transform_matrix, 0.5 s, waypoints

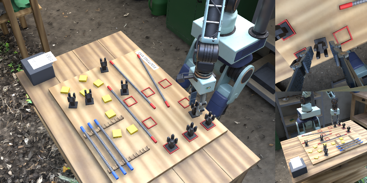R 363 232 922, 0 0 -100, -23 -97 0, 47. Base. Camera 1027 765 1893, -39 -55 -73, -82 57 0
matrix: 0.972 -0.233 0.003 0.363 -0.233 -0.972 0.001 0.232 0.003 -0.002 -1.000 0.922; gripper: 0.047
base: 0.000 0.000 0.000

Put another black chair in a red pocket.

matrix: 0.972 -0.234 0.004 0.363 -0.234 -0.972 0.002 0.232 0.004 -0.003 -1.000 0.923; gripper: 0.000
